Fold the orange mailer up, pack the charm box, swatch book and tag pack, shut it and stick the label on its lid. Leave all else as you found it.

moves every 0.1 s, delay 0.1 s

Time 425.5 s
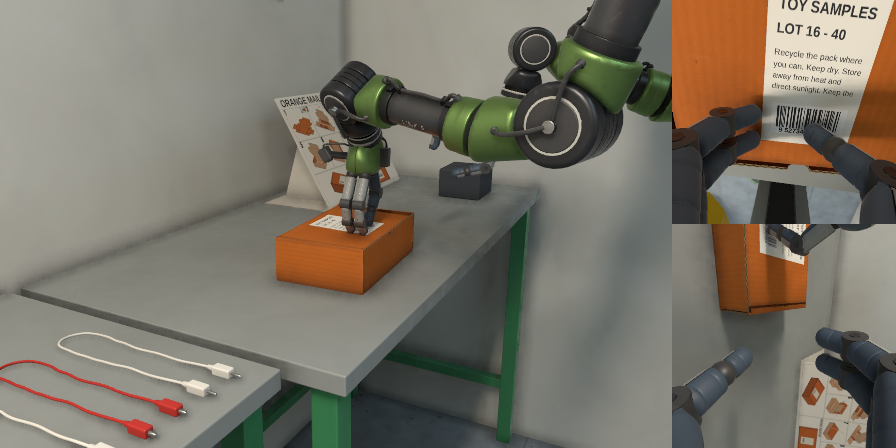C516 R552551536424561522441421517050t500466646i512533646m488533646e666524516 L511575511497600498543503590034t500524644i512474647m488474646e569524439

Lt500507503
L501504497t500515503i500493500m500493500
L500489497t500517503
L500474494t500518503
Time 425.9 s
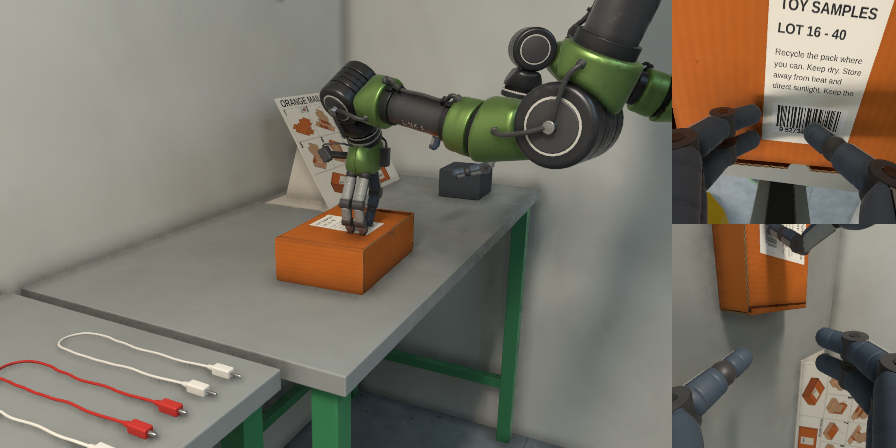C516 R552551536424561522441421517050t500466646i512533646m488533646e666524516 L511575511497600499543503590036t500525644i512473647m488473647e569524439

L498462486t500512501
L496458474t500498499
R502499499 L494464460t500493498
L491469451
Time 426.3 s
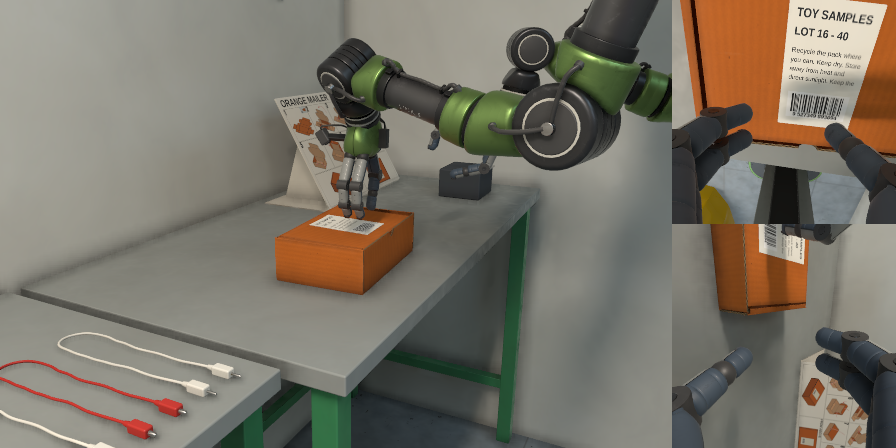C516 R551552536424561521441421517050t500466646i512533646m488533646e666524516 L510565507497600497543504590058t500542647i512467647m488467646e569525438

L490473446
L489475445t500498500
L489475445
L491477452
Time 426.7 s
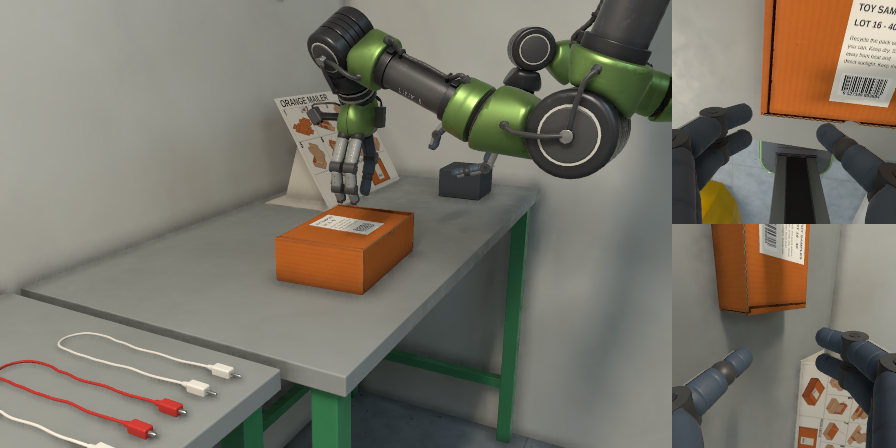C516 R551551536424561521441421517050t500466646i512533646m488533646e667524516 L507556490497600497543504590051t500535645i512467647m488467646e571526432

L495485468
hold
hold
hold
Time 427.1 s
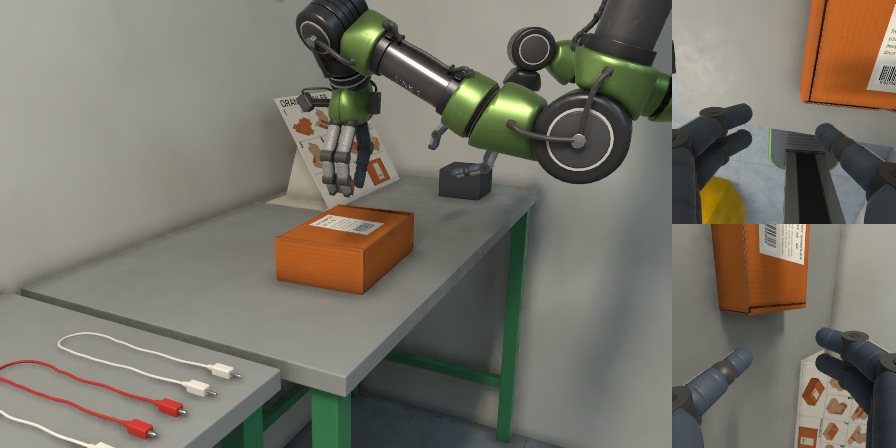C516 R551551536424561522441421517050t500466646i512533646m488533646e667524516 L505550478497600497543504590050t500534646i512467647m488467646e571526429

hold
hold
hold
hold
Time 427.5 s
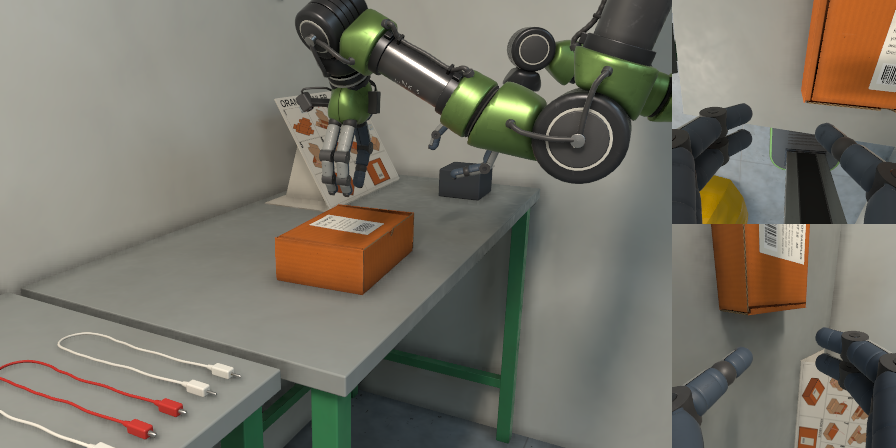C516 R551552536424561522441421517050t500466646i512533646m488533646e667524516 L504550478497600497543504590050t500534646i512467647m488467646e570526429

hold
hold
hold
hold
